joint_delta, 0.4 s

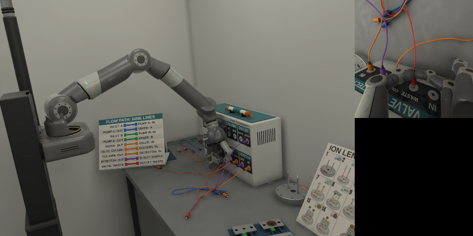R joints -4 62 -11 76 -28 43 -93, 738 -130 73, 9 -34 -94, -6 94 -34, 0, tips 0 -10 158, 30 96 175, 0 11 160, -30 97 175. Torso joints 961. Base. Camera 2 -1414 689, 36 90 -25, 91 -40 -11

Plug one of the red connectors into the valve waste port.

R493461495575509388537501t500504498i500499500m500492496r500499501 B500500500
